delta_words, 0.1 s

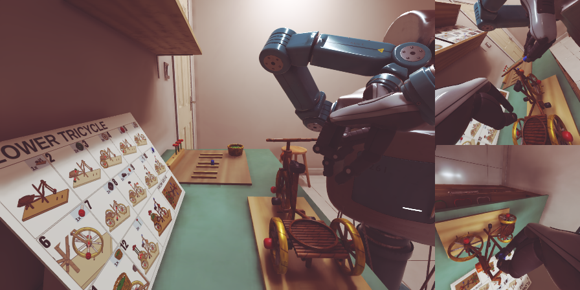R 250 104 447, -82 48 30, -3 50 -87, 3, tips 16 33 124, 16 57 126, 7 45 62. L 185 125 301, -19 97 17, 49 25 -83, 0, tips 15 -37 124, 16 -57 126, 6 -44 74. Base. Camera 1121, 0 25 97, 100 1 0

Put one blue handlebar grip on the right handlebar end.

R left 5 up 1 tipleft 1 close 3t502512496i502487495m500500500 Lt500500500i500500499m500500499 B500500500
